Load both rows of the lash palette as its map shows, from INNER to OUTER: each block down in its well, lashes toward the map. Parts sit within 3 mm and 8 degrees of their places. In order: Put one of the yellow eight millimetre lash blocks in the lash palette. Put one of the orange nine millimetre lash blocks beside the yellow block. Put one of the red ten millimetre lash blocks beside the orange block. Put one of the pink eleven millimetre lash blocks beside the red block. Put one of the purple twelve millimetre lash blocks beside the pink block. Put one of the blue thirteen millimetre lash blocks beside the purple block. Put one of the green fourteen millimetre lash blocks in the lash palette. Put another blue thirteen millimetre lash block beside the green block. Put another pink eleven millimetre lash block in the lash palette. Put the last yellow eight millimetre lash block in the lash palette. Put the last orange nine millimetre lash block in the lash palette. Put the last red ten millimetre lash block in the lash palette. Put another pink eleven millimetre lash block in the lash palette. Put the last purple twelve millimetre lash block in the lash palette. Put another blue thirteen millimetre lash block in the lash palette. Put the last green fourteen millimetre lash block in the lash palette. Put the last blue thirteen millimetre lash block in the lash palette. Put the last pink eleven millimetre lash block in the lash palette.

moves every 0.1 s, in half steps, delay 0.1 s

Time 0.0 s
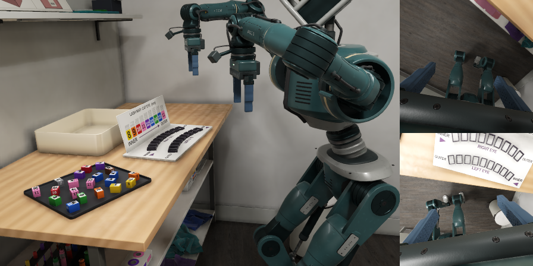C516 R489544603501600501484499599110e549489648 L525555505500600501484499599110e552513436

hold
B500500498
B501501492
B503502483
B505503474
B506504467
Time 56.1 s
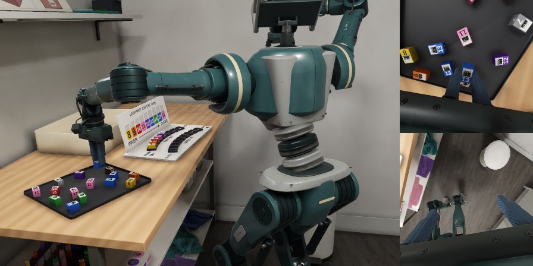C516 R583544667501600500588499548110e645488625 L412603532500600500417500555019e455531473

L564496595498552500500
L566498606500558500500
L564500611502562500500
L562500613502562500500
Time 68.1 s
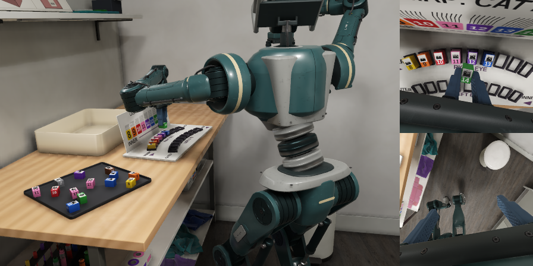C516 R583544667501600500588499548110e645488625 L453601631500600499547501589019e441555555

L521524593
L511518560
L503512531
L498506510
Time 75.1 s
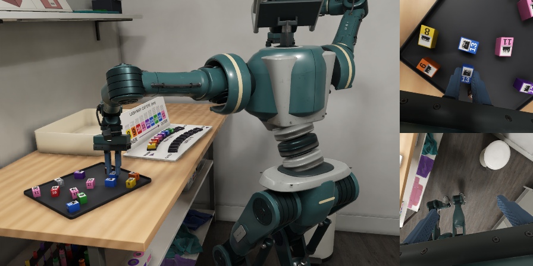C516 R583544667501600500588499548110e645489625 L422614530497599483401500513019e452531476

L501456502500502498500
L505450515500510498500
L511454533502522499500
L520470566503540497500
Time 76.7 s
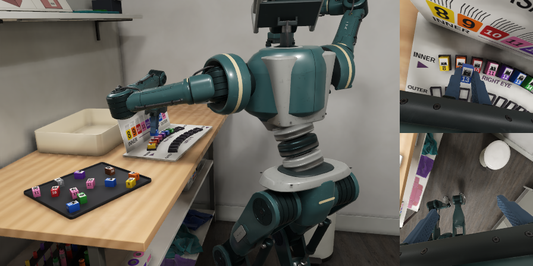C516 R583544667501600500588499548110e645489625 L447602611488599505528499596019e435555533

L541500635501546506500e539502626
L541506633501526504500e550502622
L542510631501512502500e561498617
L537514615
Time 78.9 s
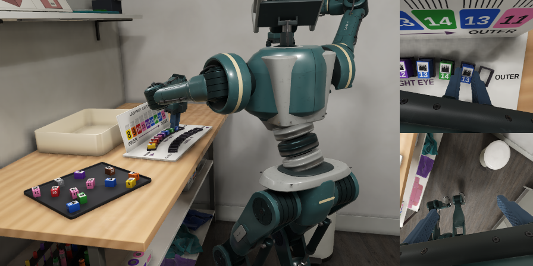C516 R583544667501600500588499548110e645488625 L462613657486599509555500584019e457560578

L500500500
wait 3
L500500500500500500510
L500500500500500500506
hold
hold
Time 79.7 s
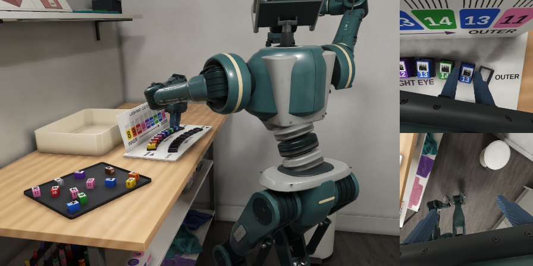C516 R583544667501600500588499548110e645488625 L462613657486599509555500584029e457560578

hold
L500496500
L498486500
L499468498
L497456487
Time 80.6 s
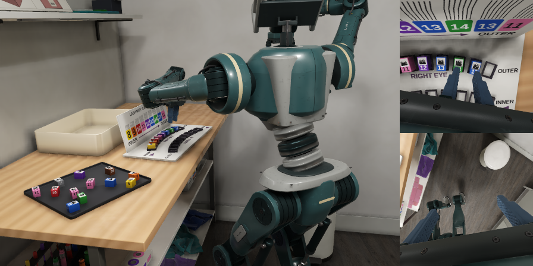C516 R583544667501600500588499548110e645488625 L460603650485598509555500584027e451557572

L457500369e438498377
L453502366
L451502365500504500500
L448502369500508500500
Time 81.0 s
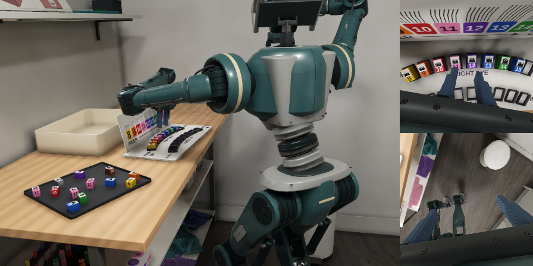C516 R583544667501600500588499548110e645488625 L451602624485598510555500584031e438557547

L444502370502510500500
L439502373502512500500
L437502374501514502500
L434500376503514503500
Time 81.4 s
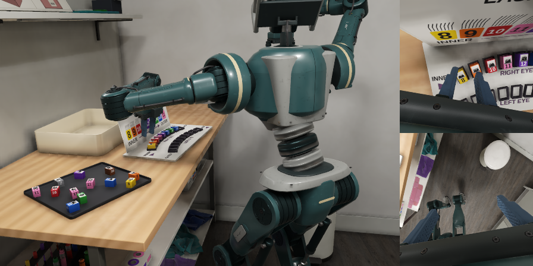C516 R583544667501600500588499548110e645488625 L439602596485598513560499580031e435552515

L432500377503514503500
L429500381503512503500
L425502382503512503500e557446404
L422500383503514503500
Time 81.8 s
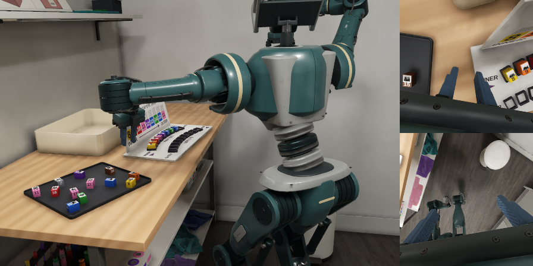C516 R583544667501600500588499548110e645488625 L424602570485597517568498573031e443539487

L420500387503514503500
L415500388503514503500
L413500389503514505500
L410500391503514505500
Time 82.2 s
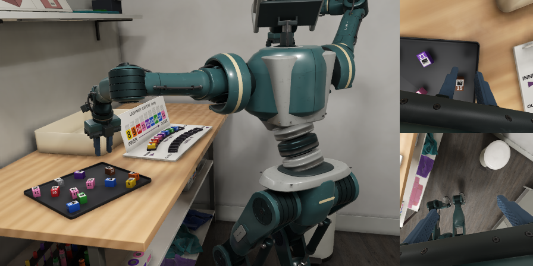C516 R583544667501600500588499548110e645488625 L407602546485596521575497566031e454530473

L409500395503514505500e511510486
L405502398503514505500
L404508402503516505500
L408514409503514505500
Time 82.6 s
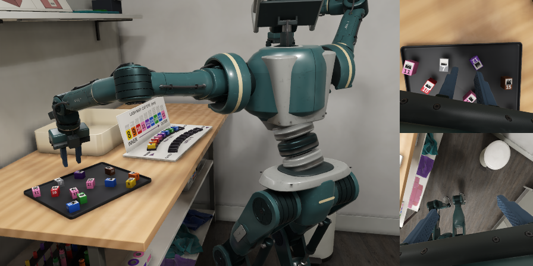C516 R583544667501600500588499548110e645488625 L388602523484595525581498558031e457531470

L419518424503512505500
L437520442501508504500
L463514467499506504500
L481508485
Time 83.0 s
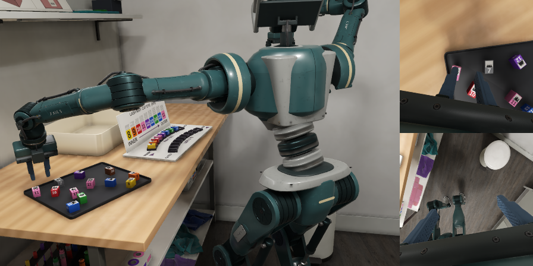C516 R583544667501600500588499548110e645488625 L371605506484594529586499551031e451537476

hold
hold
L500500500
hold
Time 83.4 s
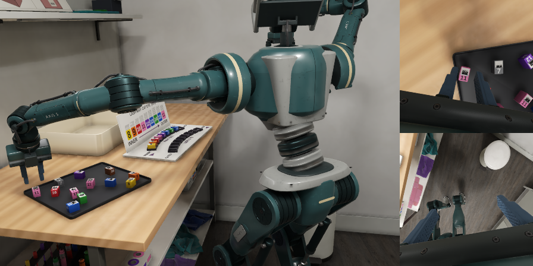C516 R583544667501600500588499548110e645488625 L368607505483594529587500550031e450538477

L500502498
L501510496
L503516497
L503518497500502500500
L503520497
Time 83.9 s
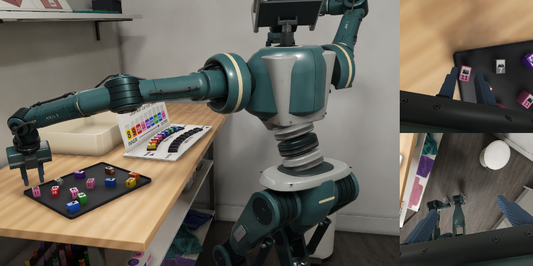C516 R583544667501600500588499548110e645488625 L369608504483594529586500550031e450538477

L500522498
L500524500
L500520502
L500512500
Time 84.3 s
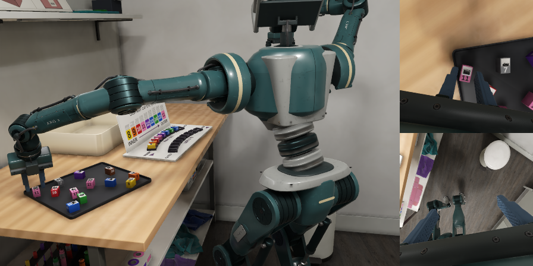C516 R583544667501600500588499548110e645488625 L369613503484594529587500549031e449539478

hold
hold
L500500500500500500485
hold
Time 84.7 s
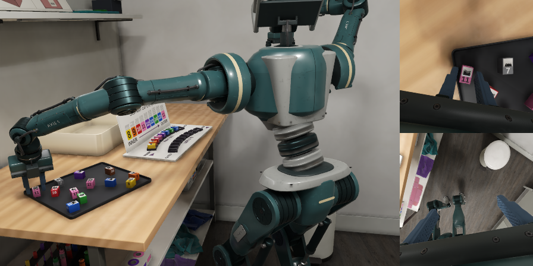C516 R583544667501600500588499548110e645488625 L369614504484594529587500549031e449539479

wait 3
L500500500500500500496
hold
hold
L500496500
L500488500
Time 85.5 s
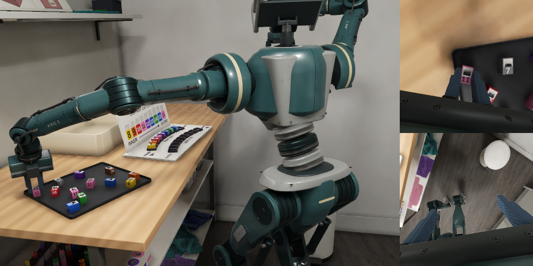C516 R583544667501600500588499548110e645488625 L369614504484594529587500549019e449539479

L500470498
L502456500
L512450511500498500500
L525454524
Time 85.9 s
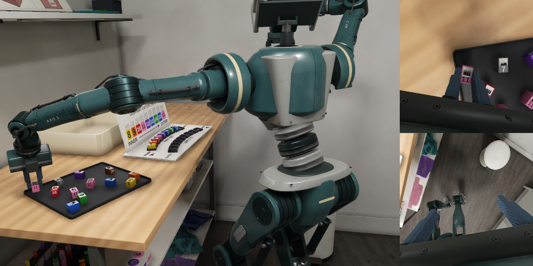C516 R583544667501600500588499548110e645488625 L369609504484594529587500549019e450538477

L550468549500496500500
L572484570500492500500
L586494588500490498500e533476471
L594498598500490498500e525478481
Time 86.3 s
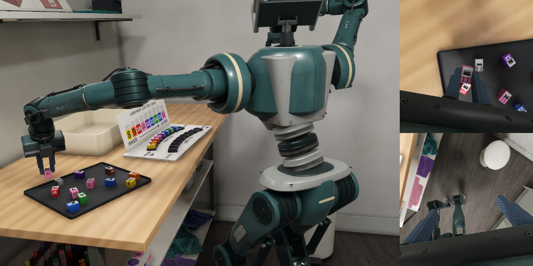C516 R583544667501600500588499548110e645488625 L379602513482594528585501553019e456532470

L594500606500490498500e512482493
L594502606500490498500e499486504
L592502608500490498500e487496513
L589502611500490498500
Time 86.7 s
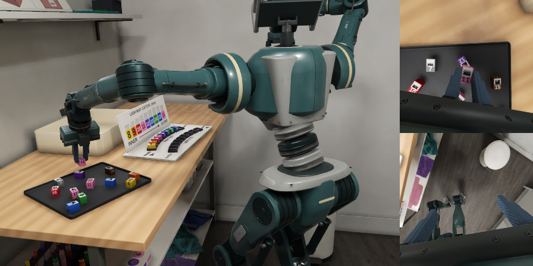C516 R583544667501600500588499548110e645488625 L398602534480594526581501559019e459528468

L585500612500488498500
L582500614500488500500
L580500613500488500500
L578500615500490500500
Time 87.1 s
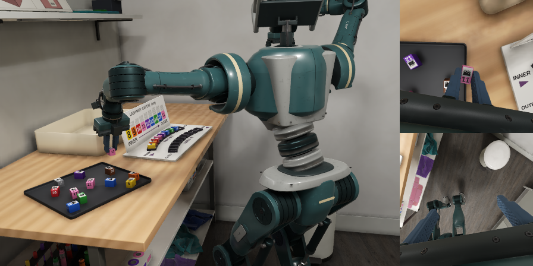C516 R583544667501600500588499548110e645488625 L416602558478594525576501565019e452531476

L573500618500490498500
L570500621500488498500
L568498623502488500500
L566498622502490500500e467564642
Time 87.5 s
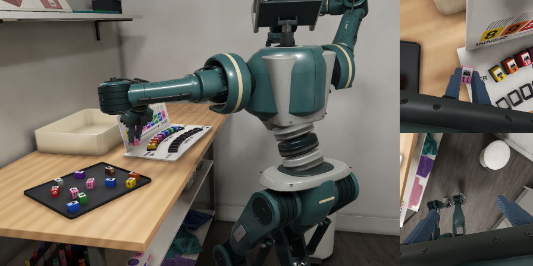C516 R583544667501600500588499548110e645488625 L432602583477595523571500571019e439544496

L564500624502490500500e482550650
L561500627500490500500
L558500629500492500500
L558500629502494500500
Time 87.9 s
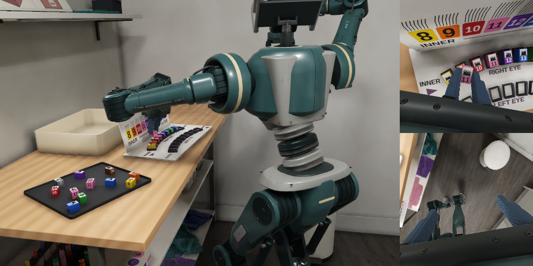C516 R583544667501600500588499548110e645488625 L446602609475594521565500576019e435556527

L556500630
L552500631502498500500
L547504632e559494627
L546508630
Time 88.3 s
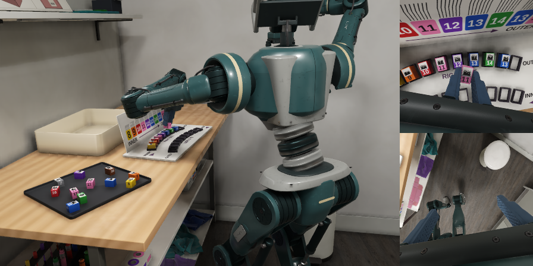C516 R583544667501600500588499548110e645488625 L458602637474594520562500579019e443561557

L537512615
L530516593
L517512559
L507506532
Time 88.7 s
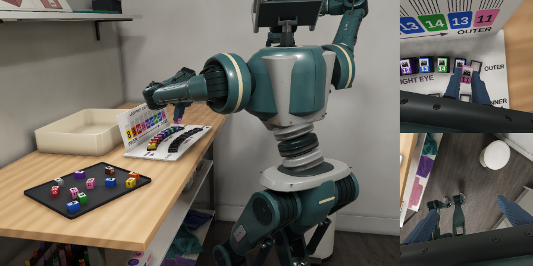C516 R583544667501600500588499548110e645488625 L466604660474594520562500579019e457559578

L501504513
hold
hold
hold
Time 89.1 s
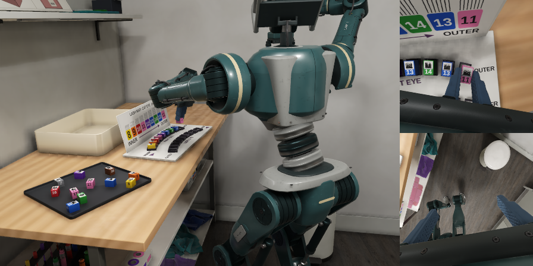C516 R583544667501600500588499548110e645488625 L467605665474594521562500578019e461559581

L499512498
L497522497
L499528498
L498524500
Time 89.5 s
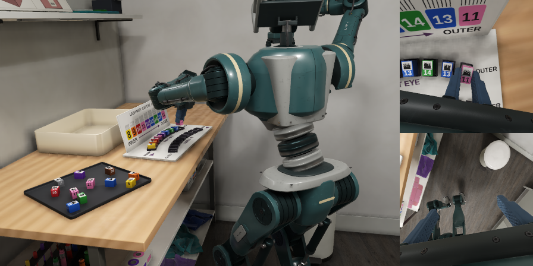C516 R583544667501600500588499548110e645488625 L467608664474594521562500578019e460560581

L500520500
L500516500
L500512500
L500510500
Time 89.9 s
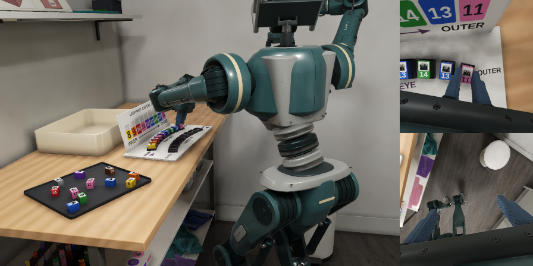C516 R583544667501600500588499548110e645488625 L467612664474594521562500578019e461562580

hold
hold
L500502500498500500510
L500502500498500500506
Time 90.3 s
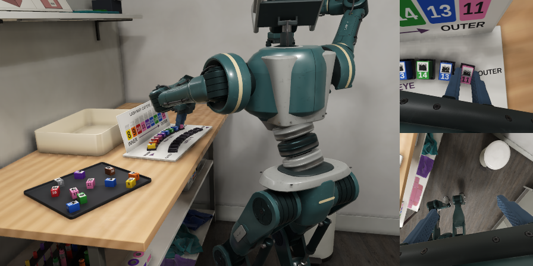C516 R583544667501600500588499548110e645488625 L467613664474594521562500578019e461563580

hold
hold
hold
L500494500
L500488500
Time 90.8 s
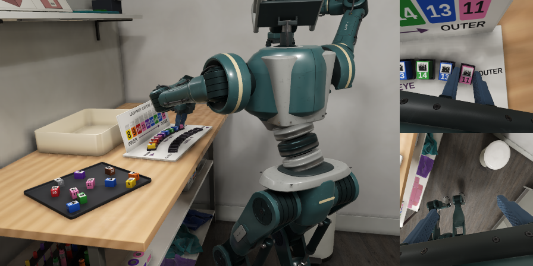C516 R583544667501600500588499548110e645488625 L467613664474594520562500578025e461563581

L500472498
L500458492
L494454472
L487462448500500500506e456486459
